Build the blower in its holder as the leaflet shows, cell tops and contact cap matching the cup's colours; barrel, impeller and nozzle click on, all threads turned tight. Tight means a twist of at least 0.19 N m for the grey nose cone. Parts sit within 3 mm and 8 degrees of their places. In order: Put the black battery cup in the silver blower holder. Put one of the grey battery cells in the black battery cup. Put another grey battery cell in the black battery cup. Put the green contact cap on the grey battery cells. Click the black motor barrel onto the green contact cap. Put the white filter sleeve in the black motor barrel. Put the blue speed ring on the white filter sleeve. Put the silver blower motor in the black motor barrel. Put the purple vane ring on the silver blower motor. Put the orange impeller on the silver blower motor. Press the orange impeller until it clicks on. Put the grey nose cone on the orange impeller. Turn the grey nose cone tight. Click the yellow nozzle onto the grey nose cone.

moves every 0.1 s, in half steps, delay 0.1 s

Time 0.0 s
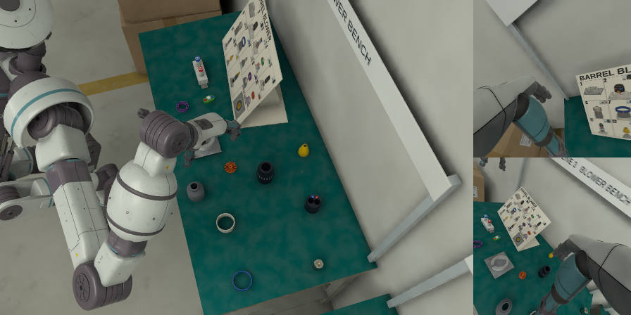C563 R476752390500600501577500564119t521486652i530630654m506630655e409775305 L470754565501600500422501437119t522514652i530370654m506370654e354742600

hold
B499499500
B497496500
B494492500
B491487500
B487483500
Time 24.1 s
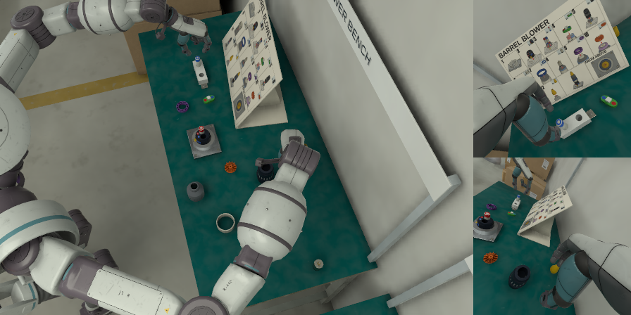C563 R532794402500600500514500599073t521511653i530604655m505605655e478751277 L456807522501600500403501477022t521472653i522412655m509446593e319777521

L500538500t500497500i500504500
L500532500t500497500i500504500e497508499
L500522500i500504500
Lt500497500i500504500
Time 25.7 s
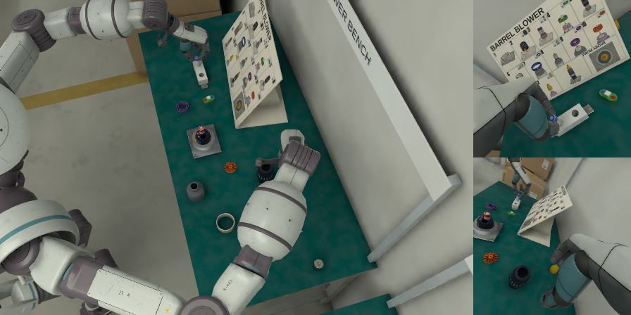C563 R532794403500600500514500599073t521511653i530604655m505605655e478751277 L457814522501600500403500477004t521462653i524428654m509446590e318780521

L501438487m500500496
L505432463499498503500m500500496e517466501
L508432438e523464499
L511440417m500500496e527472497
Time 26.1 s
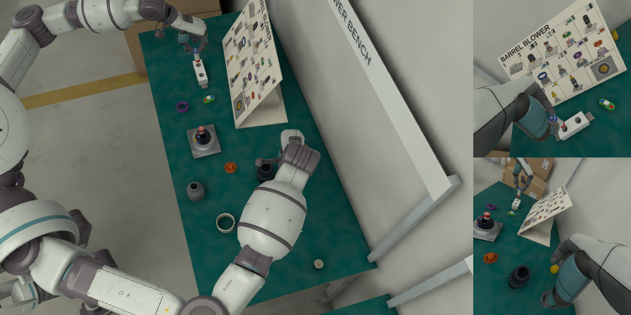C563 R531794403500600500514500599073t521511653i530604655m505605655e478751277 L457801519500600500403500476004t521461653i524428654m509446585e320774521

L510450405500498500500e528476496
L510462401m500500496e530480495
L511468398e538482492
L512472397m500499498e546484490
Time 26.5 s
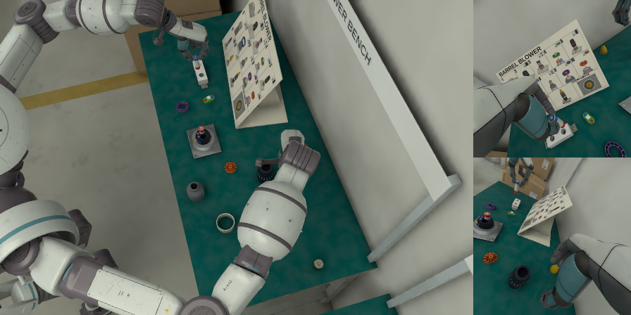C563 R532794402500600500514500599073t521511653i530604655m505605655e478751277 L459790499500600500403500475004t521461653i524428654m509446581e326769521

L512478397500498500500e549484488
L511482395e552486485
L510484394e551486484
L510492394e556488480
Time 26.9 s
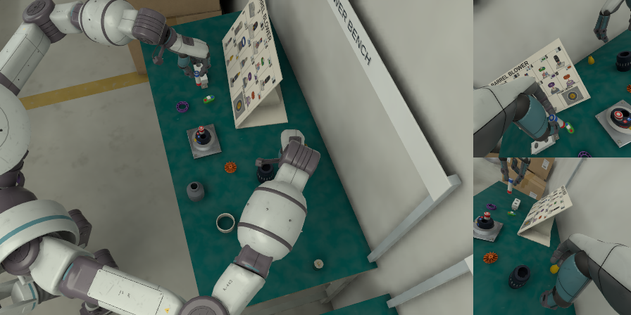C563 R532794402500600500514500599073t521511653i530604655m505605655e478751277 L461785477500600500403501474004t521461653i524428654m509445579e336765518

L511496395498498501500e561488477
L511504395e564490473
L512508397
L509520406500500500500
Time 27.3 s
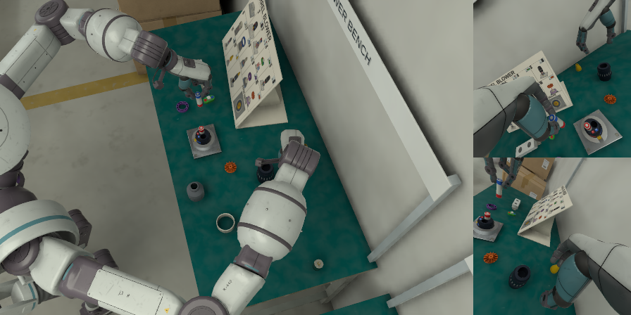C563 R532794402500600500514500599073t521511653i530604655m505605655e478751277 L464785454500600500404500473004t521461653i524428654m509445579e349763513

L506536425
L504540455
L501538480
L500524496
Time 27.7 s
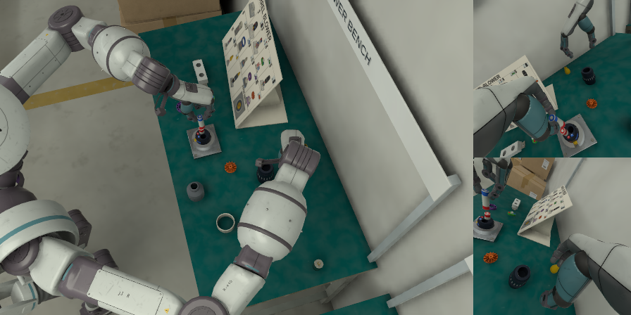C563 R532794402500600500514500599073t521511653i530604655m505605655e478751277 L465791438500600500404500473004t521461653i524428654m509445579e358766509

L500512500
hold
hold
L500500500
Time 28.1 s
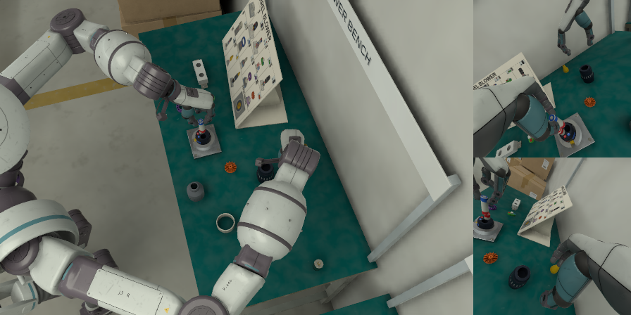C563 R531794403500600500514500599073t521511653i530604655m505605655e478751277 L465794437500600500404500473004t521461653i524428654m509445579e358768509

hold
hold
L500510500e500498500
L500522500499498503500
L500526500
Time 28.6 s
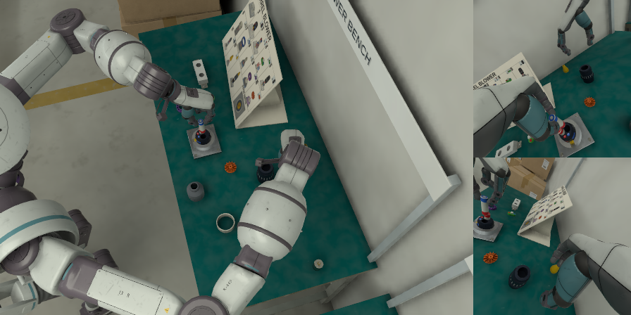C563 R532794402500600500514500599073t521511653i530604655m505605655e478751277 L465795437500600500404500473004t521461653i524428654m509445579e358768509

L502526499499500503500
L500526500
L500524500499500503500
L500516500
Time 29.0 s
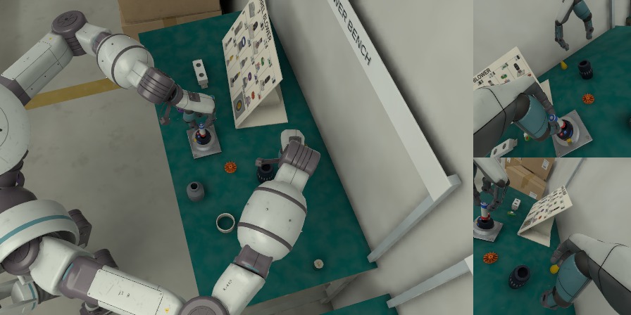C563 R532794402500600500514500599073t521511653i530604655m505605655e478751277 L465801437498600499404498472004t521461653i524428654m509445579e358771508

L500510500
L500508500
L500512500
L500524500
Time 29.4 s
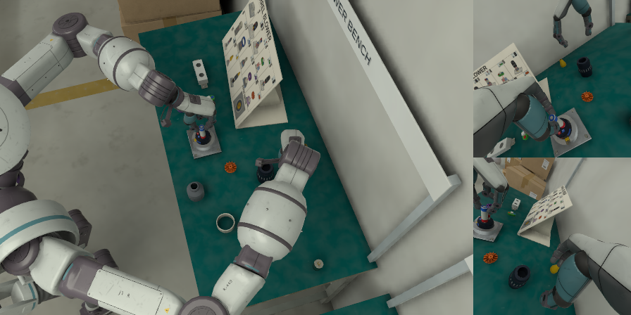C563 R532794402500600500514500599073t521511653i530604655m505605655e478751277 L465804437497600499404497472004t521461653i524428654m509445579e358772508

L500536500e496518500
L500540500e492518503
L500536500e494516502
L499524498
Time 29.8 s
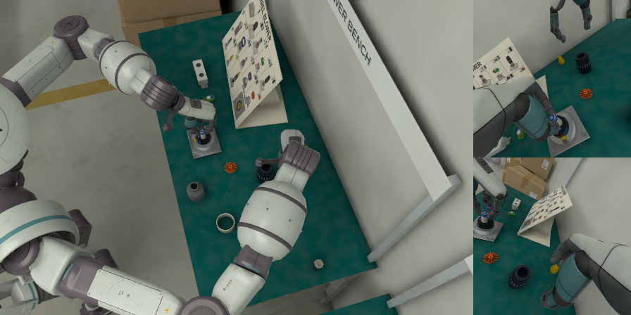C563 R532794402500600500514500599073t521511653i530604655m505605655e478751277 L465811437497600499404497472004t521461653i524428654m509445579e358776508

hold
L500500500
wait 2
Lt501496499i501504499
Lt501500500i500501500
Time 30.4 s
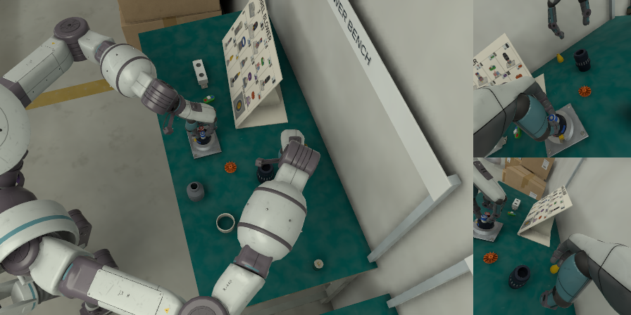C563 R532794402500600500514500599073t521511653i530604655m505605655e478751277 L465814437497600499404497472004t521461653i524428654m509445579e357777508

Lt500501500i500499500
hold
Lt500501500i500499500
Lt500501500i500499500
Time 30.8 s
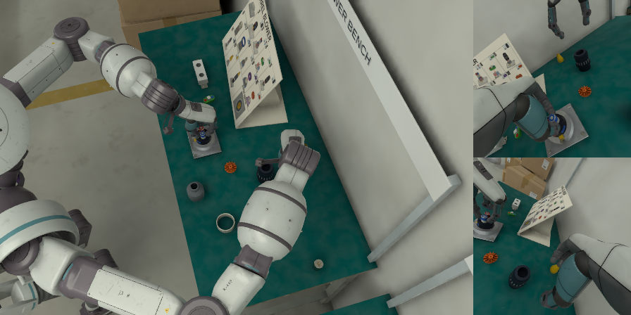C563 R532794402500600500514500599073t521511653i530604655m505605655e478751277 L465814437497600499404497472007t522463653i524426655m509445579e357777508

Lt500505500i499494500m500500501
L500498500t500508500i499489500m500502504
L500480500t500509500i498488500m500501509
L500462500t500505500m500500506
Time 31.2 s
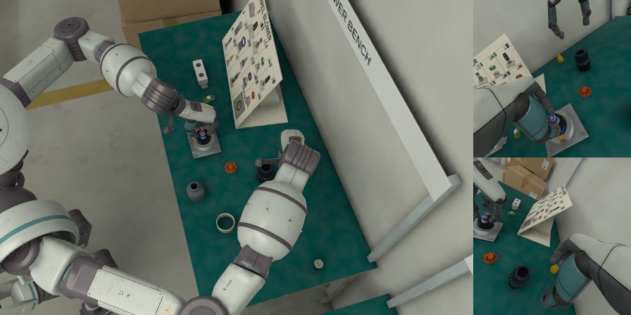C563 R532794402500600500514500599073t521511653i530604655m505605655e478751277 L465813437497600499404497472016t522469653i523418655m509446582e357777508

L500450504500494500500m500500508
L500450514500484500500m500500503
L500458538500466500500m500500503e508466497
L502470558503450501500m499500503e508468497
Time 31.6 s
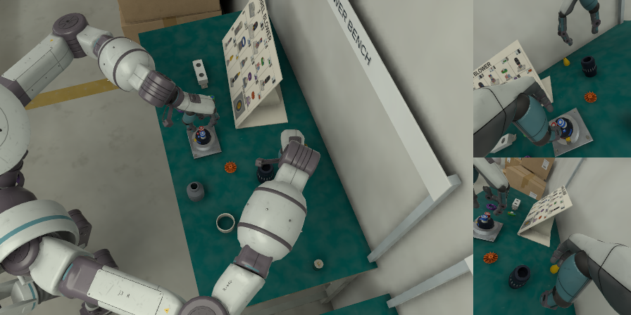C563 R532794402500600500514500599073t521511653i530604655m505605655e478751277 L465803440497600499407497464022t521472653i522412655m509446590e358773508

L502482570503438501500e511476495
L502494570503434501500m500499502e518484491
L503500564504432500500m500499501e521468489
L504504562506432501500e521436489
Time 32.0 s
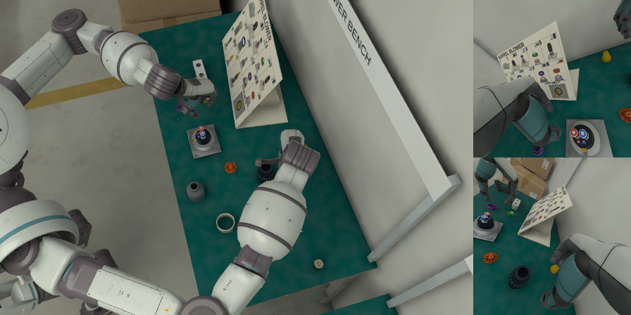C563 R532794403500600500514500599073t521511653i530604655m505605655e478751277 L466800454498600498432497427022t521472653i522412655m509446592e360768508

L501508561506432501500e519414488
L501510561504432500500e518412484
L503514560503432501500e524414475
L502518558503432501500e528420470
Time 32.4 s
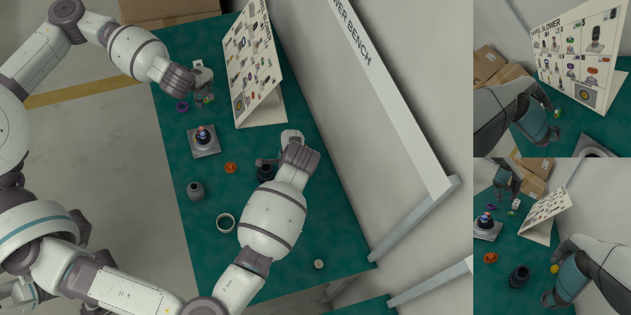C563 R532794402500600500514500599073t521511653i530604655m505605655e478751277 L466802467499600499476499403022t521472653i522412655m508446593e364753505

L500526559503430501500e532428468
L503532560503432501500e531440463
L503540557503436501500e538448459
L500558548503442501500e537468462
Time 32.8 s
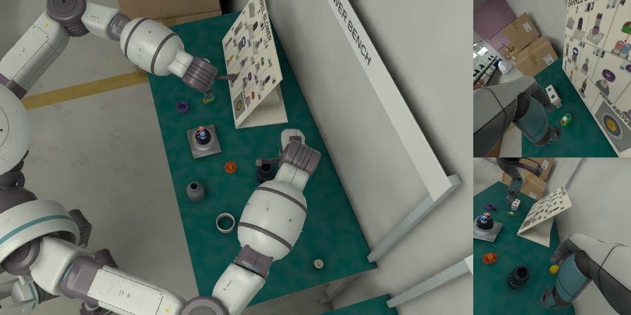C563 R532794402500600500514500599073t521511653i530604655m505605655e478751277 L467808479500600499526499404022t521472653i522412655m508446593e369738499

L501550531503458501500e532478468
L499544513503476501500e523498480
L499524503502490499500e510506494
L500512500e502504499
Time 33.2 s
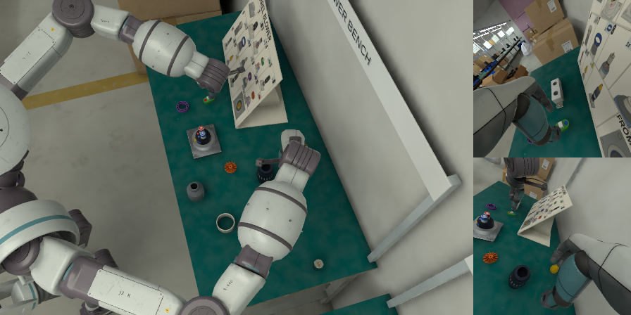C563 R532794402500600500514500599073t521511653i530604655m505605655e478751277 L467818485500600500551500414022t521472653i522412655m508446593e376734492

L500502500
hold
hold
hold
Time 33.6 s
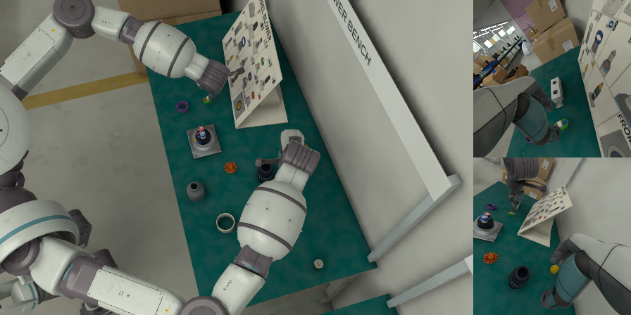C563 R532794402500600500514500599073t521511653i530604655m505605655e478751277 L467819485500600500552500414022t521472653i522412655m508446593e376734492

L500518496t500499500i500502500
L500536493t500496500i501505500
L500540493
L501530497t500496500i501505500
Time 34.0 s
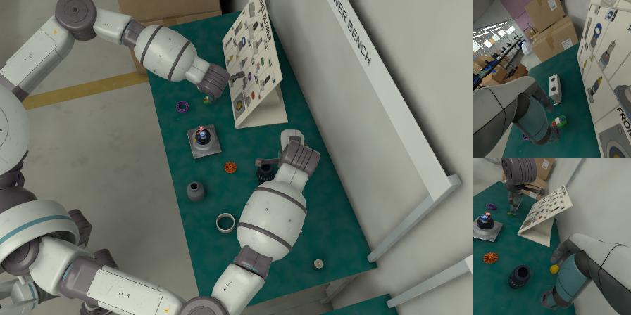C563 R531794402500600500514500599073t521511653i530604655m505605655e478751277 L467824484500600500552500414019t522470653i523415655m508446593e377736492

L500516500t500497500i500505500
L500504500t500497500
Lt500497500i500505500
Lt500496500i501505500
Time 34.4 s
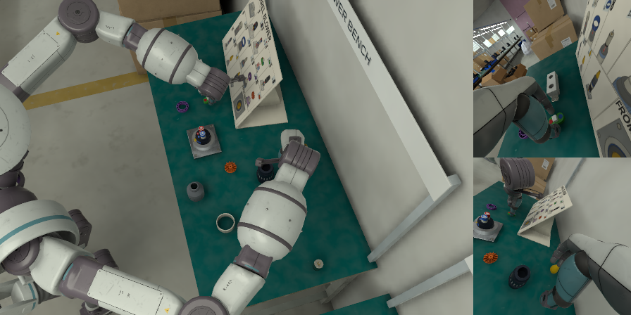C563 R532794402500600500514500599073t521511653i530604655m505605655e478751277 L467827484500600500551500414013t522466653i523420655m508446593e378739492

Li501505500
Lt500496500i501505500
Lt499496500i500505500
L500500500i500505500
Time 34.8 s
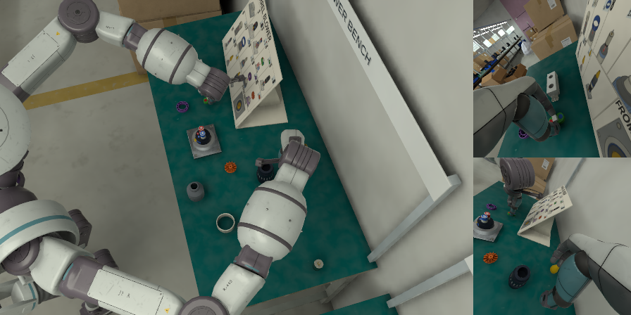C563 R532794402500600500514500599073t521511653i530604655m505605655e478751277 L467827484500600500551500414005t522462653i524426655m508446593e378739492

Lt499496500i500505500
Lt500499500i500502500
L500498500t501496499i501505498m500500498
L500492500500502500500t501492498i501508497m500501496
